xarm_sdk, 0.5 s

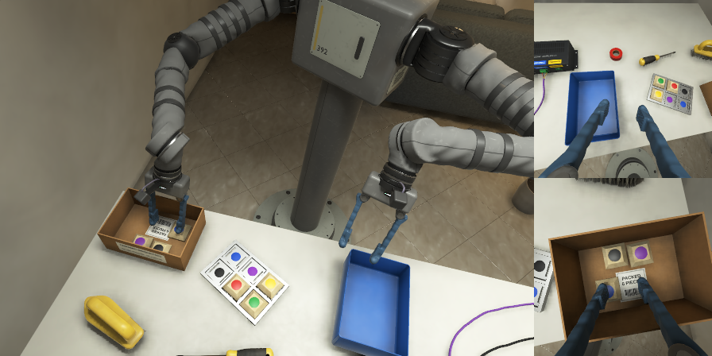R 685 -94 42, 26 7 -96, 41 -91 5, 58. L 492 345 194, 54 9 -84, 17 -99 0, 54. Camera 915 378 853, -51 -36 -78, -64 76 7
right.set_servo_cartesian([684.6, -93.9, 41.5, 177.3, -15.3, 25.0])
right.set_gripper_position(396)
left.set_servo_cartesian([492.2, 344.8, 194.1, -179.9, -33.0, 9.8])
left.set_gripper_position(373)

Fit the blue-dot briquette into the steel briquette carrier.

right.set_servo_cartesian([685.5, -71.2, 46.6, 179.1, -15.1, 25.3])
right.set_gripper_position(395)
left.set_servo_cartesian([492.4, 344.7, 194.1, -179.9, -33.0, 9.8])
